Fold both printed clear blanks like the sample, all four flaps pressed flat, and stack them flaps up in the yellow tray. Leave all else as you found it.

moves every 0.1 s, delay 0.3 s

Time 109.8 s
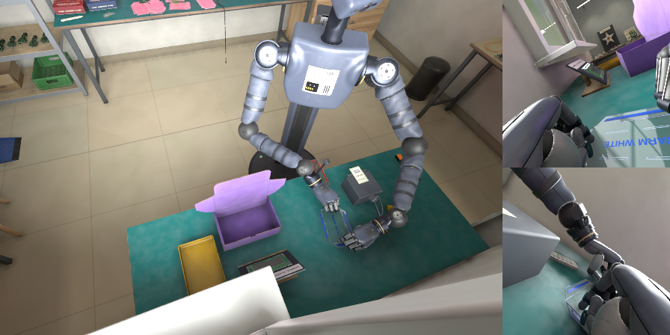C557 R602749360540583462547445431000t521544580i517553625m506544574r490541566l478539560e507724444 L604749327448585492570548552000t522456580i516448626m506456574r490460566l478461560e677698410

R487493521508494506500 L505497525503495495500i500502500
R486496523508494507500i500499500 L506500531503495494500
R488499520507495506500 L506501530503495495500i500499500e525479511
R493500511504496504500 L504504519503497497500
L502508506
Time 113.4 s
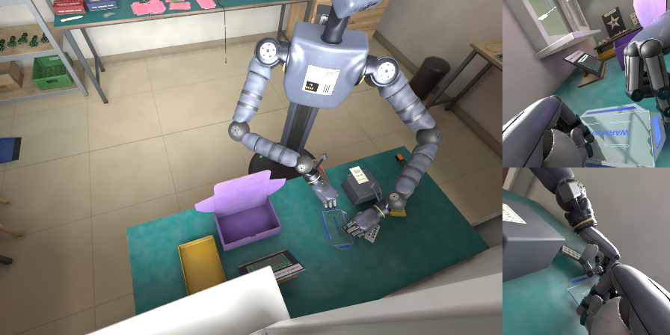C557 R597745364531592476561462431000t521544580i518545623m506544574r490541566l478539560e496711431 L608749340456589492568540561000t522456580i516447626m506456574r490460566l478461560e691690417

R501506496i499506502 Li501508497
R500507498i499506502 Li501509497
R500508498
R501509498 Li502510496
R501511499501500501500 Li502510496
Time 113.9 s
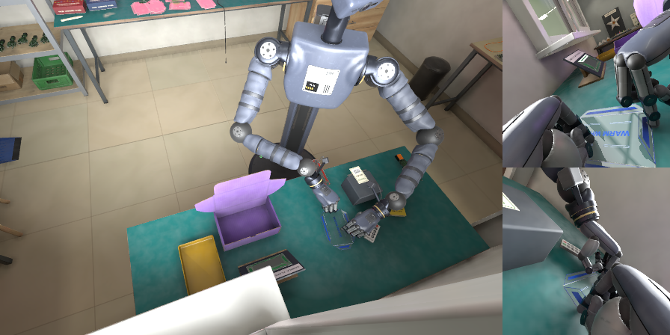C557 R597747361526594476564465431000t521544580i517548625m506544574r490541566l478539560e498708427 L608749340456589492568540561000t522456580i517449625m506456574r490460566l478461560e690690417

R500514499 Li502511495
Ri500503501 Li502512495
L501512502i502513495
R501514499i500502501 Li502514495
Li503514494
R501512499 Li503515493
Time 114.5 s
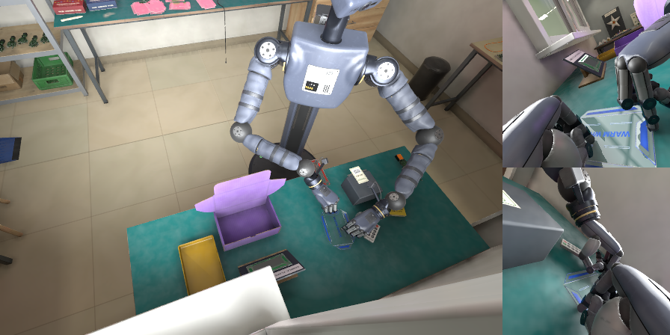C557 R597748361527593476564464432000t521544580i517549625m506544574r490541566l478539560e499708428 L608748340456589491568540561000t522456580i517450625m506456574r490460566l478461560e690690417

R500505500i499502501
R500500499i499501500 Li499512494
R500498494i499500500
R499498492500499500500 Li502513494
R500502495i500501500
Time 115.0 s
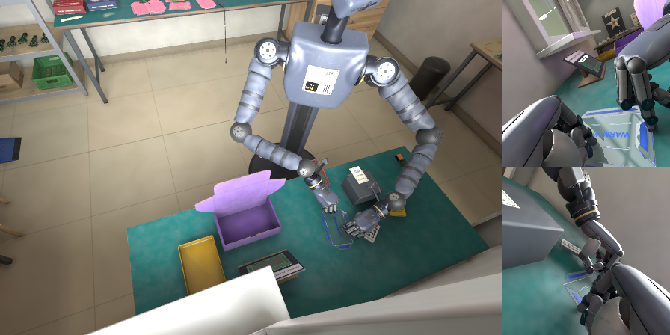C557 R596748361526594476564465431000t521544580i517550625m506544574r490541566l478539560e499708428 L607748340455589492568540561000t522456580i519454624m506456574r490460566l478461560e690690417

R500505498i500499500
R501507499 Li502511495
R501509499i500501500 Li501510495
R500512499i500498499 Li502508496
R500514500
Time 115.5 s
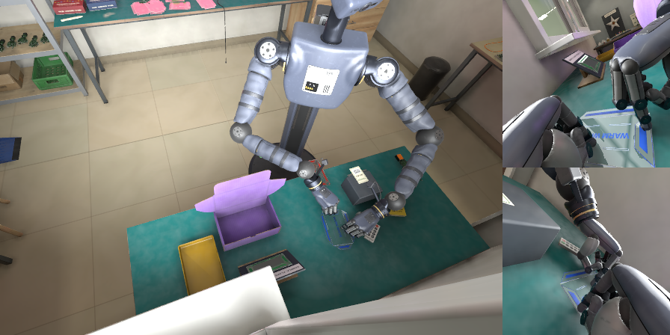C557 R596748359526594477564465432000t521544580i517549625m506544574r490541566l478539560e499707426 L607748340455589492568540561000t522456580i518456623m506456574r490460566l478461560e690690417

R500514500
R500514500502500502500 Li499509495
Li499508496
Li500510495
R500513500i500498500 Li500509496
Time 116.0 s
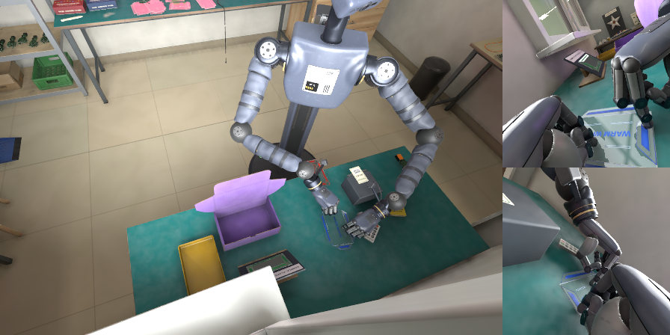C557 R596748359527593476564464432000t521544580i517547624m506544574r490541566l478539560e499708427 L608748339456589492568540561000t522456580i521456623m506456574r490460566l478461560e690690417

R500508500 Li502510495
R500503500i500498500
R500498499 Li502507496
R498494495501502500500i500498499e497494496 Li502508496
R490495483500506498500i500501500e498497499
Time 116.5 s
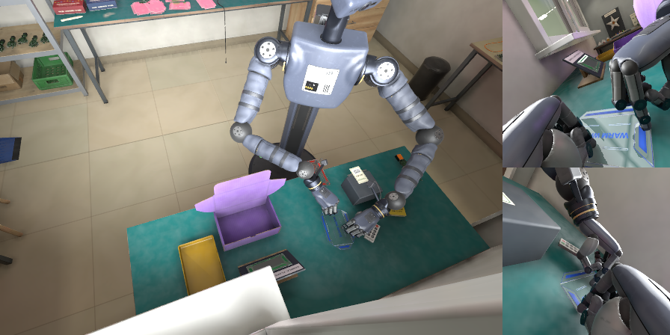C557 R596748359526593476564464432000t521544580i517548625m506544574r490541566l478539560e499707427 L607748340455589492569540561000t522456580i518457623m506456574r490460566l478461560e690690417

R482499471499510496500e500503503
R477503464500513495500e502506504
R477503462500514495500e504505503 Li502508496
R480503468499512496500
R486504476499509497500
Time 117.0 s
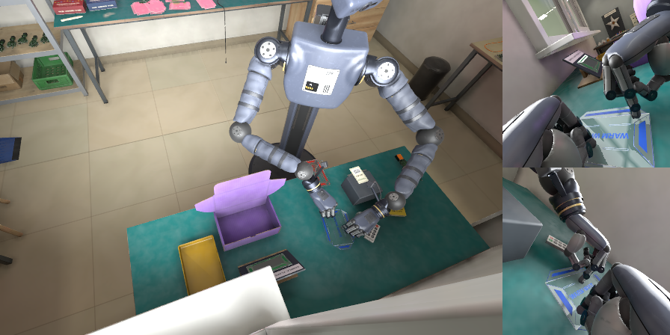C557 R592746353527593474558463427000t521544580i518545623m506544574r490541566l478539560e498707426 L607748340455589492569540561000t522456580i518457623m506456574r490460566l478461560e690690417

R494507487
R501509495
R506507499
R508503500 Li501507497
R507503500
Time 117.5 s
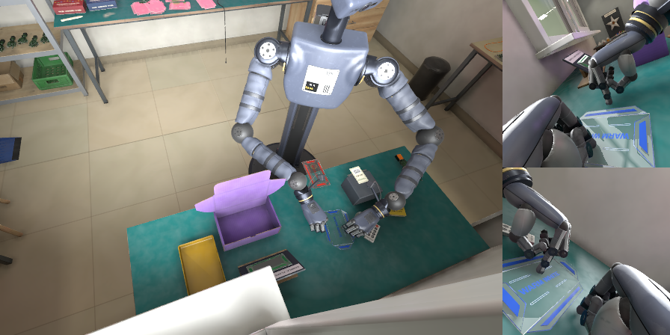C557 R583748339528591469541460418000t521544580i518545623m506544574r490541566l478539560e500709427 L607748340455589492569540561000t522456580i518458622m506456574r490460566l478461560e690690417

R505502500
R503500500 Li500506497
R503499500i499503501 L500512502
R504497499 Li498505497
R505496499i499504501 Li497503498
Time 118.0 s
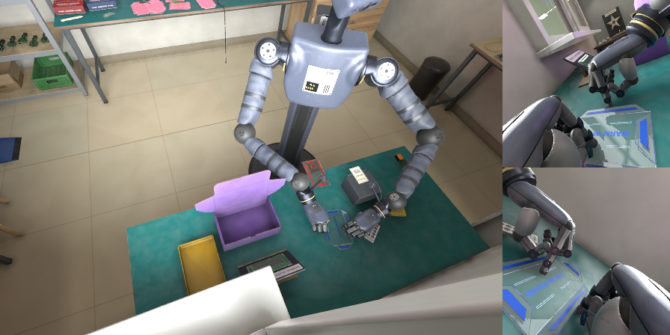C557 R585749339528591469541459418000t521544580i518545623m506544574r490541566l478539560e503710428 L608748340456589492568540561000t521457580i520457623m506456574r490460566l478461560e691690417

R506496499502500500500 Li498501499
R507498500504500499500i499504501 Li498499500
R509500502505499498500
R510503504506499498500i499505502 Li498498500
R509503502505500499500
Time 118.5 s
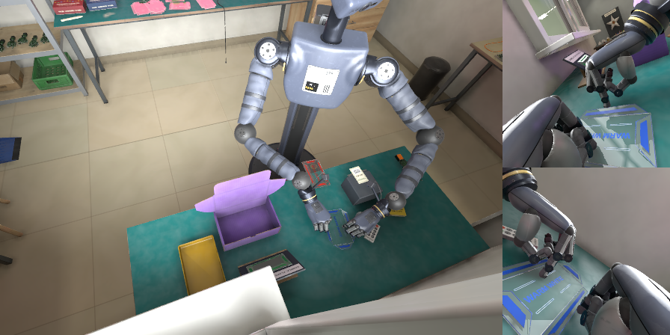C557 R587747339527591469541460418000t521544580i518546624m506544574r490541566l478539560e503709427 L608748340456589492569539561000t521456581i519460621m506456574r490460566l478461560e690690417

R507504499503500500500i499506502
R504505498i499504501 Li498499501
R501507498
R500509498 Li498500500
R500510498 Li499502499
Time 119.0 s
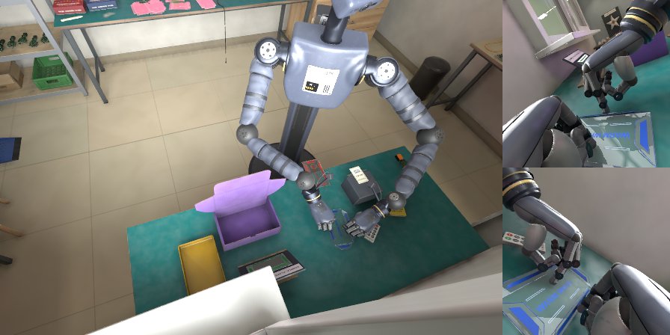C557 R591747341530593477540466415000t521544580i517548625m506544574r490541566l478539560e506708425 L608748340456589492569539561000t521456580i518458621m506456574r490460566l478461560e691690417

R500512498501500500500i500501500
R500514498i499500500 L501511500
Ri500500501 L501507500i500503499
R499514499 L501502500
L500496499i500504498
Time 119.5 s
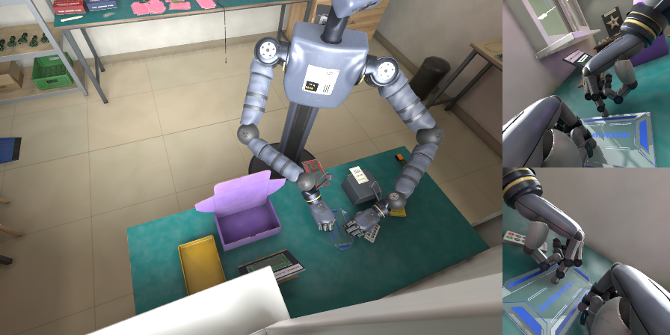C557 R591748341531592476541465416000t521544580i517550625m506544574r490541566l478539560e506708425 L608748340456589492569539561000t521456580i518459622m506456574r490460566l478461560e691690417

R499514500i500501500 L505492500499499499500
L519492504496497498500i498495502
Ri499502501 L530497509494495496500i498492504
Ri499503501 L532503510493495496500i499492503
L525506507494496497500i499496502
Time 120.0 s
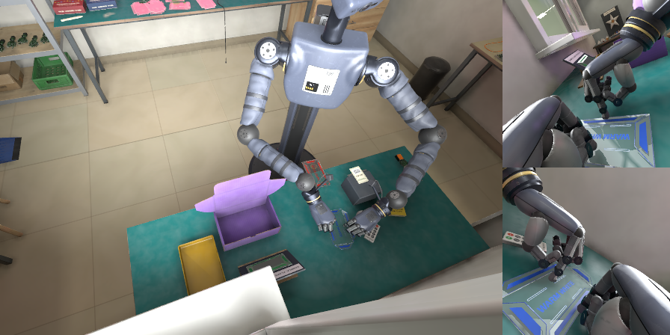C557 R591748341531592476541465416000t521544580i517548624m506544574r490541566l478539560e506709425 L609746341457590492569538561000t521456580i519461620m506456574r490460566l478461560e692688417

Ri500501500 L513505503
hold
Ri500499500
Ri499503501 L500502498
Ri499502501 L500503498
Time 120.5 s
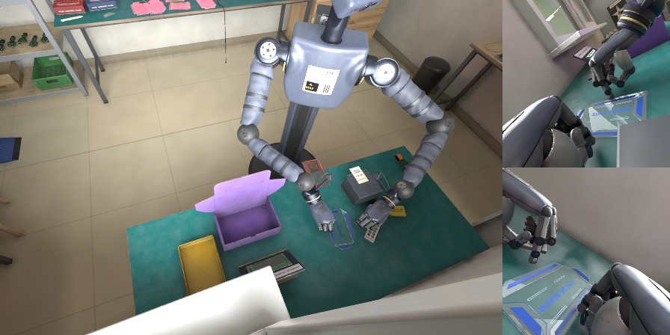C557 R591748341531592476541464416000t521544580i517549625m506544574r490541566l478539560e506709425 L622746345463591480567541562000t521456580i517452625m506456574r490460566l478461560e701684427

Ri500499500 L501507499500499500500
L500510499
L496507498
Ri500498499 L494503497
L494501498i500501500
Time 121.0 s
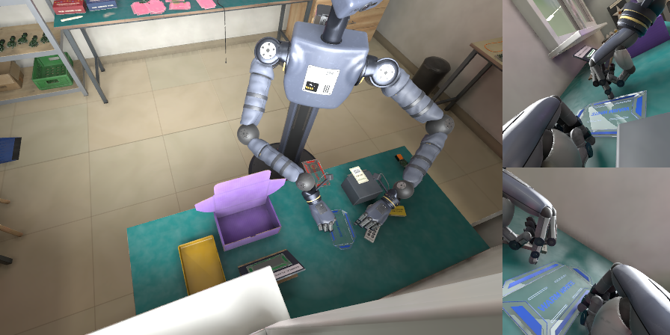C557 R592748341531592476541464416000t521544580i517549625m506544574r490541566l478539560e506709425 L622747345463591480566541563000t521456580i517452625m506456574r490460566l478461560e700684427

Ri500498499 L496501498
L497500499i500499500
Ri501496499 L497498498
L496496498i500498501
L496497498501500500500
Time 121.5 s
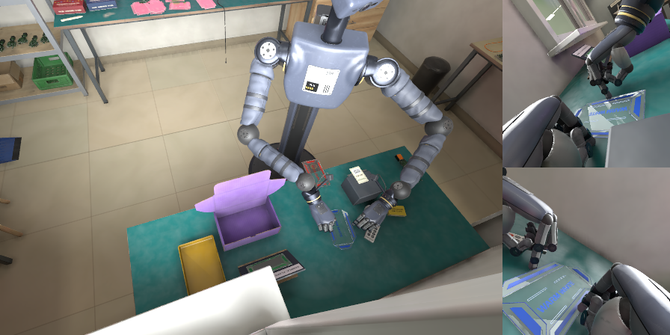C557 R592748341531592476541464416000t521544580i517549625m506544574r490541566l478539560e506709425 L620748345464591479566541563000t521456580i517454624m506456574r490460566l478461560e699685426

Ri500498499 L495497498503501500500e499491491
L493499498504501500500i499496501
L492501498505500500500i499496501
Ri499500500 L492502498506500499500
Ri499500500 L493503498505501499500i499496501
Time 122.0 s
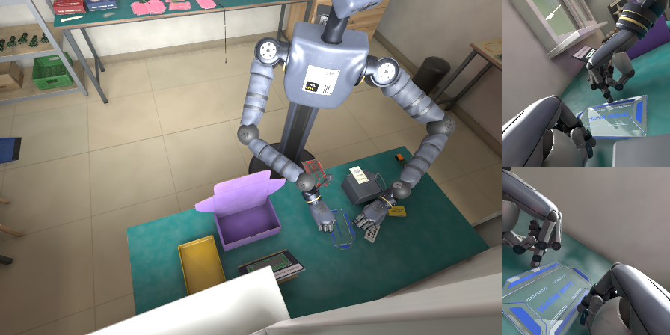C557 R592748341531592476540464416000t521544580i517548625m506544574r490541566l478539560e506709425 L618746344463591481566540563000t521457581i518455624m506456574r490460566l478461560e699682423

L494504497503501500500i499495502
L497505498502500500500
Ri500499500 L499506498
L500508498i499495501
L500510498
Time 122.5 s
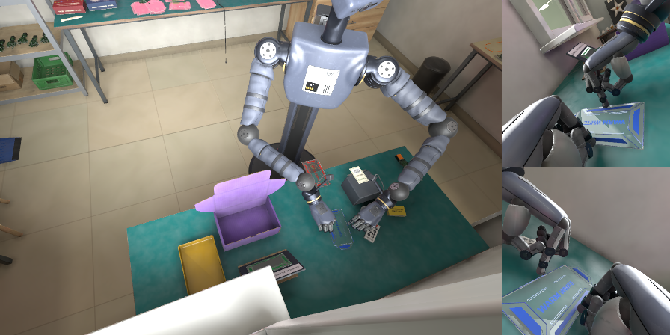C557 R592748341531592476541464416000t521544580i517548625m506544574r490541566l478539560e506709425 L615747344464593489567534565000t521457581i518454624m506456574r490460566l478461560e697680418

Ri500498499 L501510498
R499513499 L501512499i499494502
R499508499i500496499
R499503499i500496499
R499497498 L501513499
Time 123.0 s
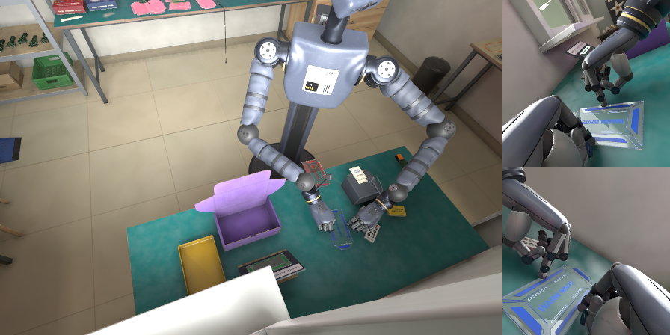C557 R591748341531592476541464416000t521544580i517550625m506544574r490541566l478539560e506709425 L614748344464592489567535566000t521456580i517453624m506456574r490460566l478461560e696681418

R502494498500502500500i501495498
R509495497497506500500
R515501497495510501500i500501500
R518503496494513501500i500502501e531517514
R517503497494514501500e532514513
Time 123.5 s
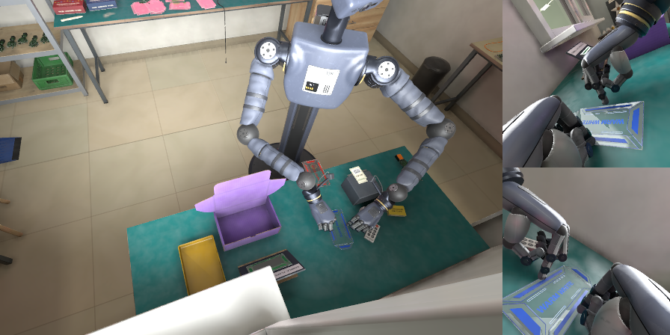C557 R591746341530592476540466415000t521544580i518546624m506544574r490541566l478539560e506709425 L614748344463592488567535566000t521456580i517453624m506456574r490460566l478461560e697682419

R516503497494512501500e528509508
R512505497495510501500i499502501e520504503
R507509497e510500500 Li498494502
R502512498e502499498
R500512498e499498497 L501513499
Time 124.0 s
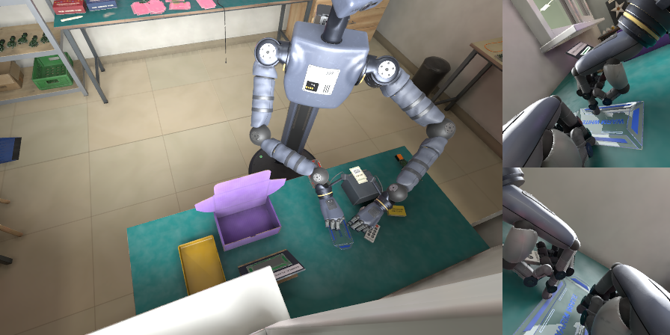C557 R600746340522590461522457412000t521544580i518547624m506544574r490541566l478539560e521716431 L614748344463592488567535566000t521456580i517453624m506456574r490460566l478461560e696682419

R499512498e499498498
R499513498e500499499
hold
Ri500502501
hold
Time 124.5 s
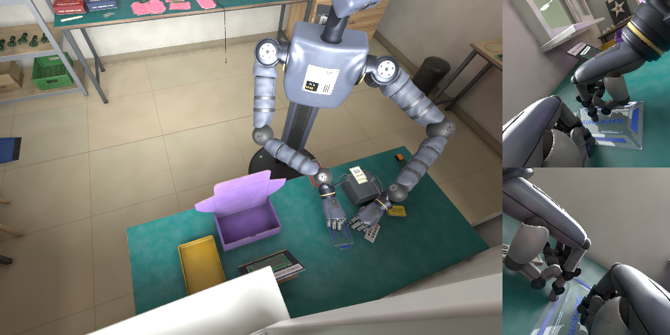C557 R601749340520588457518454413000t521544580i517547624m506544574r490541566l478539560e523715430 L614748344463592488567535566000t521456580i517452624m506456574r490460566l478461560e696682419

L501511499i498493502
Ri500501500 L501507499
L500501498
Ri500499500 L500496497
Ri499503501 L499492493501500499500
R499513498i499503501 L497495483504501495500i501505499
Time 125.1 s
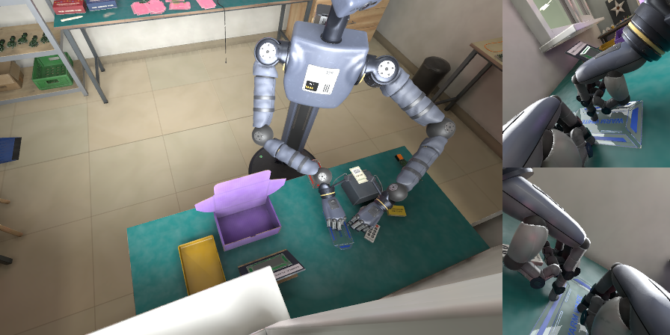C557 R601748340520588457518453413000t521544580i517548625m506544574r490541566l478539560e522715430 L614748345464592488567535566000t521456580i517451625m506456574r490460566l478461560e697681419

Ri500502501 L495499470507502490500i501506498e479487468
L493501461508503486500e470488462
L493501458509503485500e463490461
L493501458509502485500e456492461
L494501460509502486500
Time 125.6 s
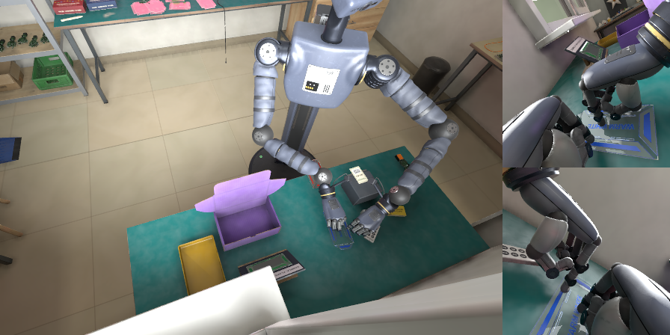C557 R601748340520588457518453413000t521544580i517547624m506544574r490541566l478539560e522715430 L613746338471595494570526566000t521456580i517450625m506456574r490460566l478461560e692677411

Ri499503501 L495501466507502488500
L496502475505502491500
L498506487
Ri499504501 L500509497
L501508503
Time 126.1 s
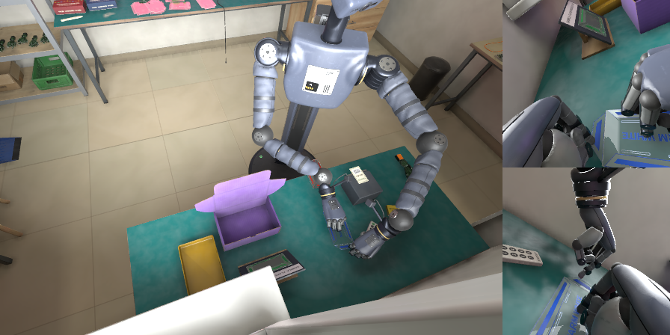C557 R601748339520588457518454413000t521544580i517546624m506544574r490541566l478539560e522715430 L610746319496599511576496564000t521456580i517452624m506456574r490460566l478461560e670673392

L500504506
L499502507i499497501
L498501506
L497499505501500500500i500499500
L496497505i500501500
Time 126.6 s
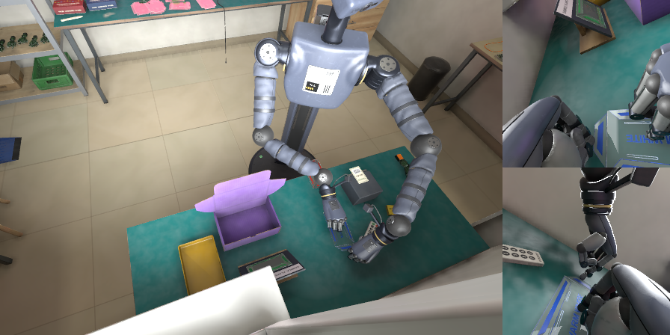C557 R602749339520588457518454413000t521544580i517549625m506544574r490541566l478539560e523715430 L610748318500599512577492564000t521456580i517451625m506456574r490460566l478461560e666674391

L495495506i501503499
L496495507i501506498
L499495508499500502500
L500497511497499506500i501506499
L502501513495499510500i501507498
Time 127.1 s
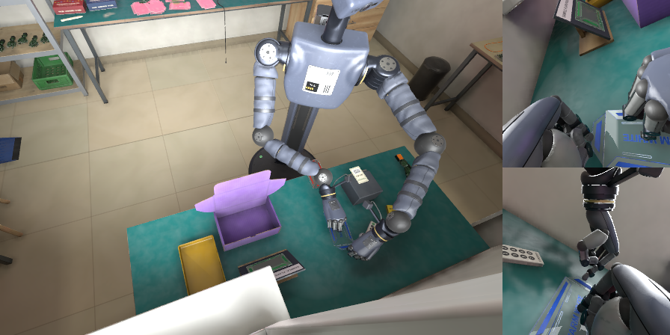C557 R602749339521588457518454413000t521544580i517549625m506544574r490541566l478539560e523715430 L609745320500599512576492564000t521456580i516445627m506456574r490460566l478461560e669672392

L503505512493499514500i501507498
L503508509492498516500i501507497
L503509506491498516500
L503509502491498515500
L504509499492497513500i500501500
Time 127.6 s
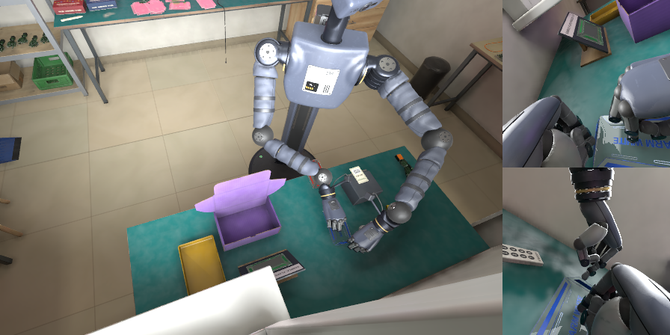C557 R602749339521588457518454413000t521544580i517549625m506544574r490541566l478539560e523715430 L609744325487599504576507565000t521456580i517454624m506456574r490460566l478461560e679674398

L504508498496498508500
Ri500501500 L502508498i500499500
L499508498i500498500e497503499
L499509498500500500500e497502499
L500511499i499496502
